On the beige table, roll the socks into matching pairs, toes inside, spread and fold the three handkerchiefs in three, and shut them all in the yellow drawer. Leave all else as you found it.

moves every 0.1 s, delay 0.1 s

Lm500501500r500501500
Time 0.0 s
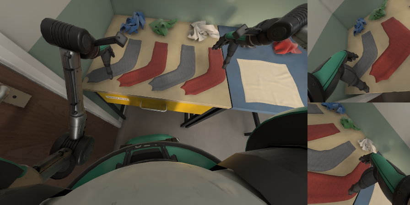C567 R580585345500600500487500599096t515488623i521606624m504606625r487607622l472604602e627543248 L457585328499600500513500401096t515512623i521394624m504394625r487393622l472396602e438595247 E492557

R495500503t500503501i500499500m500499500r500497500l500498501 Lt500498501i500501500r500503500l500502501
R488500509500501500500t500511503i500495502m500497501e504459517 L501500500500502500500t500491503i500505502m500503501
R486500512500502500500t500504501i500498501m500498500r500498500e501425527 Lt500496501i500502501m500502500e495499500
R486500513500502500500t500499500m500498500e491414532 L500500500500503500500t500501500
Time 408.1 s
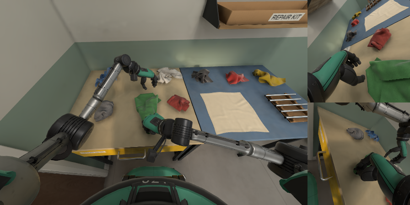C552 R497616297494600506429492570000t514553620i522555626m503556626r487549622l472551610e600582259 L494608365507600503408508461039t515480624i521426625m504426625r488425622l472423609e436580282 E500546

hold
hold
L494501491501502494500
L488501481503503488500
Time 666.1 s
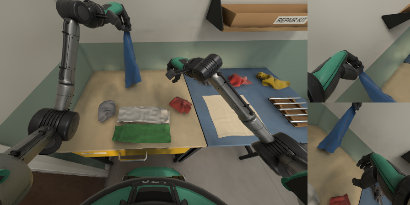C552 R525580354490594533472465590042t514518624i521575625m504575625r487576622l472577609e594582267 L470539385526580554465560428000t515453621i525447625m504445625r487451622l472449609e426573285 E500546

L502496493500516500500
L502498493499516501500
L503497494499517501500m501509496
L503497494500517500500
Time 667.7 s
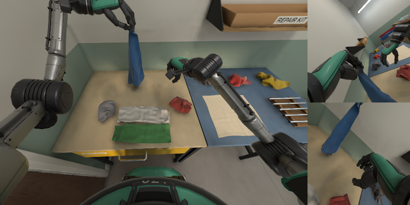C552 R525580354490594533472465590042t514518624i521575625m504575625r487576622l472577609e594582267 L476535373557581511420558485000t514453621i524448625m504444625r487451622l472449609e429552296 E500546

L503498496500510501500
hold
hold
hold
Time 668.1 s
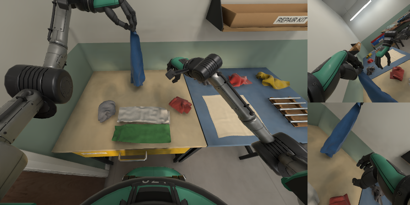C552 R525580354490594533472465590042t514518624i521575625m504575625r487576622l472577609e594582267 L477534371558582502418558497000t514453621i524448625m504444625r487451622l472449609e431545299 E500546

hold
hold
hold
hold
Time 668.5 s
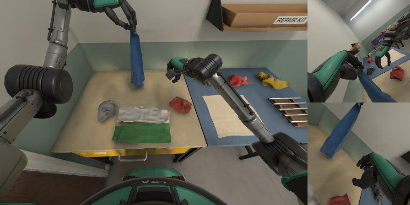C552 R525580354490594533472465590042t514518624i521575625m504575625r487576622l472577609e594582267 L477534371558582502418558497000t514453621i524448625m504444625r487451622l472449609e431545299 E500546

hold
hold
L500499499
hold
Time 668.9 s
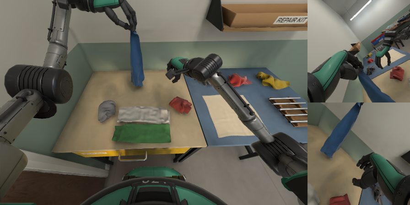C552 R525580354490594533472465590042t514518624i521575625m504575625r487576622l472577609e594582267 L477534371558582502418558497000t514453621i524448625m504444625r487451622l472449609e432545299 E500546

hold
hold
hold
hold
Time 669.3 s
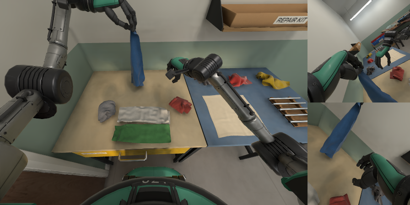C552 R525580354490594533472465590042t514518624i521575625m504575625r487576622l472577609e594582267 L477534371558582502418558497000t514453621i524448625m504444625r487451622l472449609e431545299 E500546

hold
hold
hold
hold
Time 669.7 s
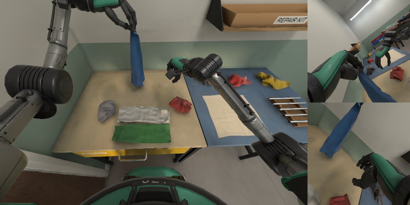C552 R525580354490594533472465590042t514518624i521575625m504575625r487576622l472577609e594582267 L477534371558582502418558497000t514453621i524448625m504444625r487451622l472449609e431545299 E500546

hold
hold
hold
hold
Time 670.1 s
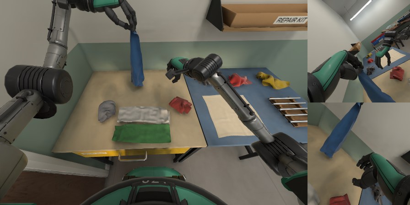C552 R525580354490594533472465590042t514518624i521575625m504575625r487576622l472577609e594582267 L477534371558582502418558497000t514453621i524448625m504444625r487451622l472449609e431545299 E500546

R498502503497501506500
R496506506495502512500
R495508508493502515500
R496508509494502515500
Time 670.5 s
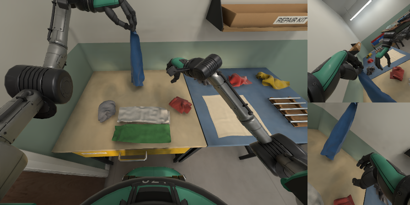C552 R523582356481594529477467592042t515518624i521575625m504575625r487576622l472577609e593583266 L477534371558582502418558497000t514453621i524448625m504444625r487451622l472449609e431545299 E500546

R495508508494501516500
R495508508494501516500
R495508508494502515500
R496508508494502515500
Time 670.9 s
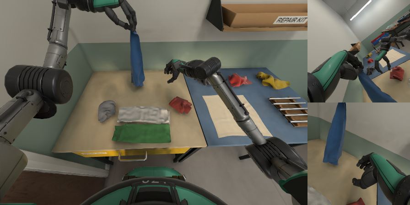C552 R520585359461590521485471595042t515518624i521575625m504575625r487576622l472577609e590586265 L477534371558582502418558497000t514453621i524448625m504444625r487451622l472449609e431545299 E500546

R496508508494502515500
R495508508494502515500
R495509507494502515500
R495509507494501515500
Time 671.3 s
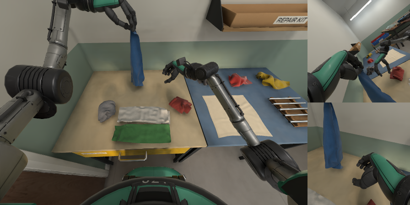C552 R518588362443581515494478597042t515518624i521575625m504575625r487576622l472577609e587588264 L477534371557582502418558497000t514453621i524448625m504444625r487451622l472449609e431545299 E500546

R495509508494501515500
R495509508493502515500
R495509508493502515500
R495510507494502515500
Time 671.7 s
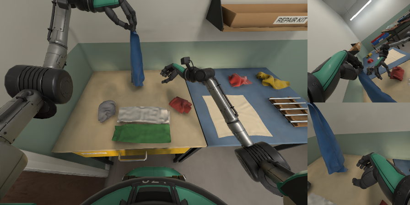C552 R515592365427568509499486599042t515518624i521575625m504575625r487576622l472577609e583590263 L477534371557582502418558497000t514453621i524448625m504444625r487451622l472449609e431545299 E500546

R495509508494502515500
R494509507494502516500
R494509508494502515500
R495510507494502514500
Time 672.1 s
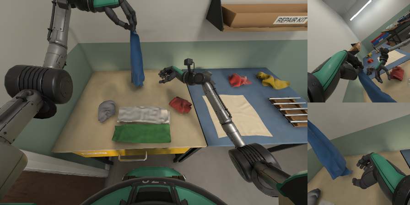C552 R512595368414551505504495600042t515518624i521575625m504575625r487576622l472577609e579592263 L477534371557582502418558497000t514453621i524448625m504444625r487451622l472449609e431545299 E500546

R497506505496501509500
hold
hold
hold
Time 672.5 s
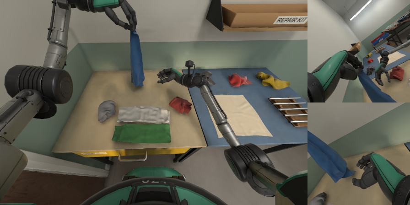C552 R511597369409542504505501600042t515518624i521575625m504575625r487576622l472577609e576593263 L477534371558582502418558497000t514453621i524448625m504444625r487451622l472449609e431545299 E500546

R493500503500493500500
R486500507500486500500
R482499509500482500500
R482500509500482499500
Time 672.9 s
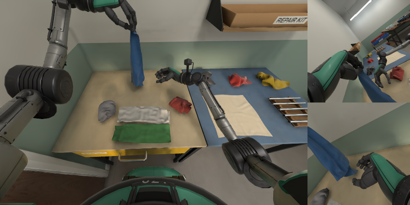C552 R507597371409542493492501600042t515518624i521575625m504575625r487576622l472577609e574591267 L477534371557582503418558497000t514453621i524448625m504444625r487451622l472449609e431545299 E500546

R483500509501483499500
R482499509500483500500
R482500509500483500500
R483499508500483499500
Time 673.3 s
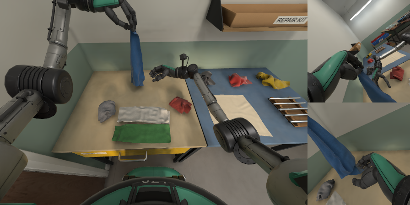C552 R500597373414542470468501595042t515518624i521575625m504575625r487576622l472577609e567582280 L477534371557582503418558497000t514453621i524448625m504444625r487451622l472449609e431545299 E500546

R489500505500489499500
hold
hold
hold
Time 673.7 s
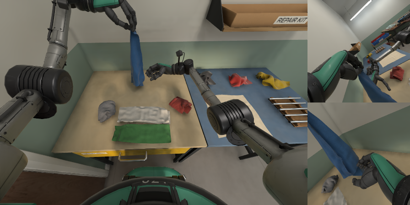C552 R496597374419542459456501590042t515518624i521575625m504575625r487576622l472577609e560571290 L477534371558582502418558497000t514453621i524448625m504444625r487451622l472449609e432545299 E500546

hold
hold
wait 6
R500499499t500501500m500499500r500499500
R499498496500499501500t501503500i500499500r500498500l500499500
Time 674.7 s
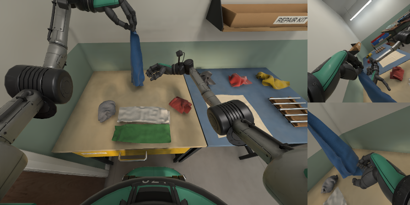C552 R496597375419542460456501590042t515518624i521575625m504575625r487576622l472577609e560571290 L477534371558582502418558497000t514453621i524448625m504444625r487451622l472449609e431545299 E500546

R497498492499499502500t501508499i500496500m500498500r500497500l500497500
R496499490499499502500t500501500i500499500m500499500
R495499491499498502500t500508499i500496500m500497500r500497500l500496500
R494499492499498502500t500500501i500498500l500499500
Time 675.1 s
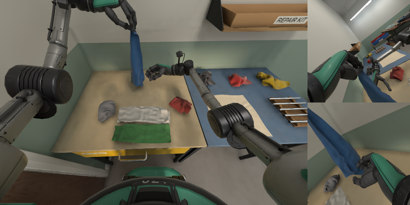C552 R495596372418540459455501589034t515524624i521573625m504573625r487573622l472575609e561574288 L477534371558582502418558497000t514453621i524448625m504444625r487451622l472449609e431545299 E500546

R493498492499498503500t500505500i500497500l500499500
R493499492t501512497i500492498m500496499l500499500
R493500493t500498500i500499500m500499500
R492500494
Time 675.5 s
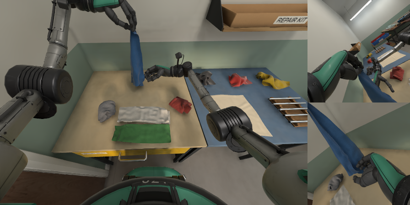C552 R493596369418537456453500588025t515529624i521569625m504570625r487571622l472573609e560576287 L477534371558582502418558497000t514453621i524448625m504444625r487451622l472449609e431545299 E500546

R490500494
R489500494
R490500495
R494500497
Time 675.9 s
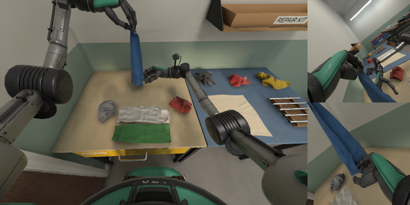C552 R489596367418537456453500588031t515524624i521569625m504570625r487571622l472572609e559578285 L477534371558582502418558497000t514453621i524448625m504444625r487451622l472449609e431545299 E500546

R497500498
hold
hold
hold
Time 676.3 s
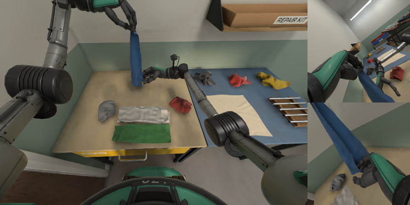C552 R487596366418537456453500588031t515524624i521569625m504570625r487571622l472572609e559579284 L477534371558582502418558497000t514453621i524448625m504444625r487451622l472449609e431545299 E500546

hold
hold
hold
hold
hold
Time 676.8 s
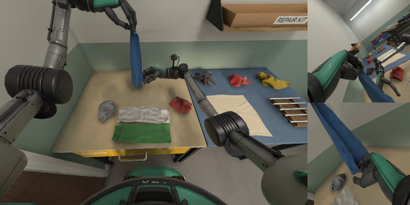C552 R487596366418537456453500588031t515524624i521569625m504570625r487571622l472572609e559579284 L477534371558582502418558497000t514453621i524448625m504444625r487451622l472449609e431545299 E500546

hold
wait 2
R499500500t500501500i500499500m500499500r500498500l500498500
R497500500t500504500i500498500r500494500l500494500
R496500500t501514497i500493499m500496499
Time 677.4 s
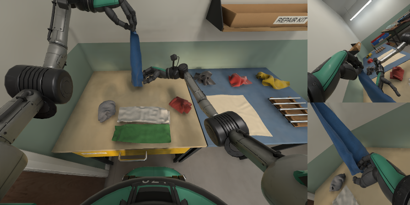C552 R487596366418537456453500588030t515524624i521569625m504569625r487570622l472571609e559579284 L477534371558582502418558497000t514453621i524448625m504444625r487451622l472449609e431545299 E500546

R496500499t500504500i500496500m500496500l500497500
R497500499t500504499i500497500m500498500r500497500l500497500
R498500499t501509498i500495499m500497500r500496500l500497500
R499500500t500498500i499500500m501500500r500499500l500499500
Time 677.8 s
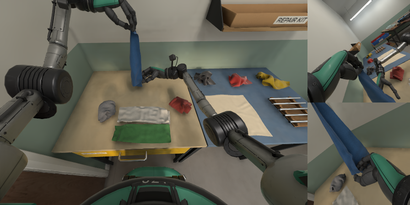C552 R486596366418537456453500588018t515532623i521564625m504566625r487564622l472566610e558579284 L477534371558582502418558497000t514453621i524448625m504444625r487451622l472449609e431545299 E500546

Rt500503499i500497499m500498499r500497500l500497500
Rt499495502i500501501m500499500r501500500l501500500
R499500500t500500501i500499500r500497500l500498500
Rt501510497i500495498m500497499r500498500l500498500
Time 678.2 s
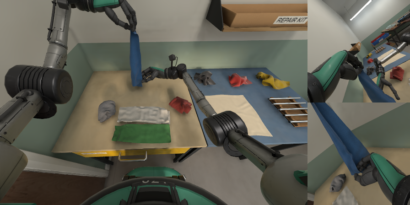C552 R485597366418537456453500588015t515533623i521562625m504564625r488562622l472564610e558579285 L477534371558582502418558497000t514453621i524448625m504444625r487451622l472449609e431545299 E500546

Rt500499501i500500501m500499501r500501500l500501500
Rt500501500i500499500m500500501r500499500l500498500
Rt500506499i500497500m500499500r500498500
R500499501t500498501i500499500m500497500r500499500l500499500
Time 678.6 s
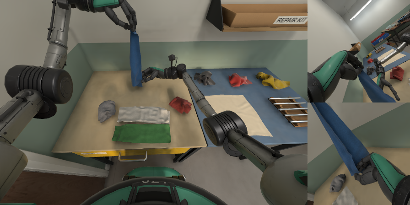C552 R485597366418537456453500588011t515536623i521560625m504563625r487560622l472562610e558579285 L477534371558582502418558497000t514453621i524448625m504444625r487451622l472449609e431545299 E500546

Rt500502499i500498499m500498499r500497500l500497500
R499499501t499496502i500501501m500499501r500498500l500498500
R499500501i500501500m500501500r500497500l500497500
Rt500506498i500498499m500498499
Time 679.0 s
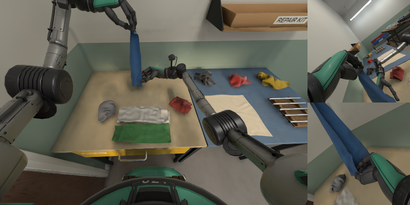C552 R485597366418537456453500588008t515537624i521558625m504561625r487557622l472559610e557578285 L477534371558582502418558497000t514453621i524448625m504444625r487451622l472449609e431545299 E500546

R500499501t500501500i500499500m500498500r500497500l500497500
Rt500503500i500498501m500496500r500494500l500494500
Rt500500502l500494500
Rt500502501i500496500m500495500r500494500l501494500
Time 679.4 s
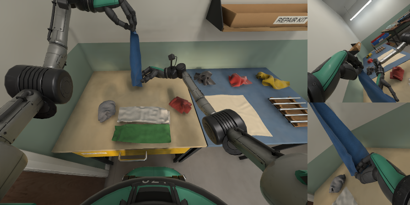C552 R485596367418537456453500588003t515539624i521557625m504558625r487553622l472554610e557578285 L477534371558582502418558497000t514453621i524448625m504444625r487451622l472449609e431545299 E500546

Rt500504500i500495500m500496500r500495500l501496499
Rt500505500i500495500m500496500
Rt500506500i500495500m500495500
Ri500493499
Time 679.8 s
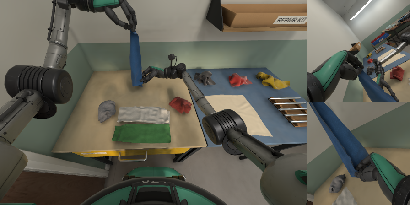C552 R485596367418537456453500588000t515541625i521554626m504553625r487547622l473549609e557578285 L477534371558582502418558497000t514453621i524448625m504444625r487451622l472449609e431545299 E500546

Rt500506499i500493498m500495500
Rt500509498m500498499
Rt502522492i498488495m500496497
Rt503533486i498483493m501493496
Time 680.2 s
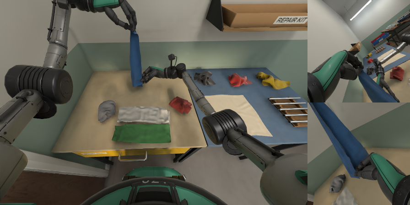C552 R485597367418537456453500588000t515542626i522553626m504551626r487547622l473549609e557578285 L477534371558582502418558497000t514453621i524448625m504444625r487451622l472449609e431545299 E500546

Rt504537482i497479491m501491495
hold
Ri501479491
hold
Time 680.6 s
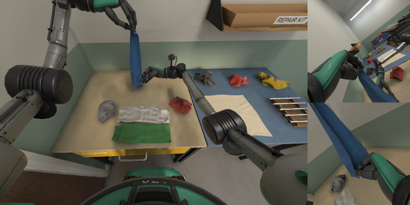C552 R485597367418537456453500588000t515544625i522552626m504551625r487547622l473549609e557578285 L477534371558582502418558497000t514453621i524448625m504444625r487451622l472449609e431545299 E500546

hold
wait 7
R509495501500505498500
R517490501501510496500
R522488501502513495500e531516483
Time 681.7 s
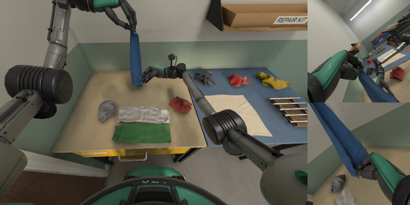C552 R486596367418538458455501589000t514545625i522553626m503551625r487547622l473549609e558579285 L477534371558582502418558497000t514453621i524448625m504444625r487451622l472449609e432545299 E500546

R521487500502513496500e531512484
R521487500501513496500
R521487500501513496500
R521488500501513496500
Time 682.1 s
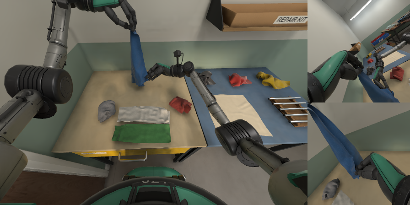C552 R494591368414545475472501596000t514545625i522552626m503551625r487547622l473549609e570584278 L477534371558582502418558497000t514453621i524448625m504444625r487451622l472449609e431545299 E500546

R519489500502512496500
R512492501
L500500500
R500499501500500500500
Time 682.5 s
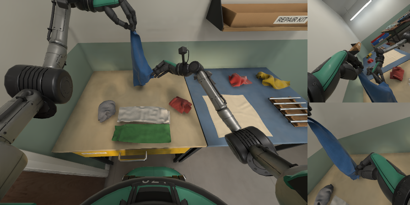C552 R502587369414550489487500599000t514545625i522552626m504551625r487547622l473549609e577586274 L477534371558582502418558497000t514453621i524448625m504444625r487451622l472449609e431545299 E500546

hold
hold
hold
hold
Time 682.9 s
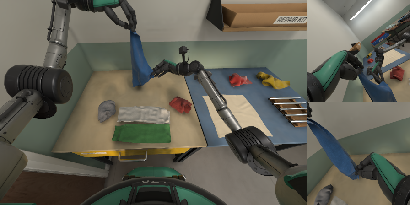C552 R502587369414550489487500599000t514545625i522552626m504551625r487547622l473549609e577585274 L477534371558582502418558497000t514453621i524448625m504444625r487451622l472449609e431545299 E500546

hold
hold
hold
hold
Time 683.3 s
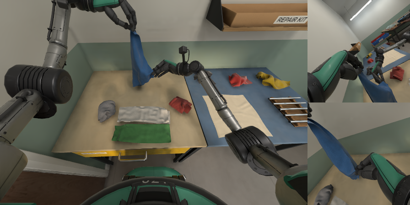C552 R502587369414550489487500599000t514545625i522552626m504551625r487547622l473549609e577585274 L477534371558582502418558497000t514453621i524448625m504444625r487451622l472449609e431545299 E500546

hold
hold
R501499500500501499500 L499500500500499500500
R502495501502502496500 L497500501500495500500
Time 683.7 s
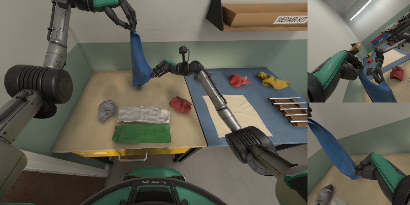C552 R502587369414550489487500599000t514545625i522552626m504551625r487547622l473549609e577585274 L477534371558582502418558497000t514453621i524448625m504444625r487451622l472449609e431545299 E500546

R503491503504503494500 L494501502500490500500
R503488504505503492500 L492502503500487500500
R503489505505503491500 L491503503500486500500
R503488505505503491500 L492503504500486501500
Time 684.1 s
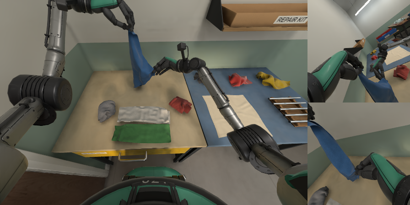C552 R503584371419558495491496600000t514545625i522553626m504551625r487547622l473549609e578584275 L475535372556582510419557485000t514453621i524448625m504444625r487451622l472449609e429551297 E500546

R503489506505503491500 L492503505499486501500
R503489506506504492500 L493503505500486500500
R503489506506504492500 L492503505500486500500
R503489506505503491500 L492504506500486500500
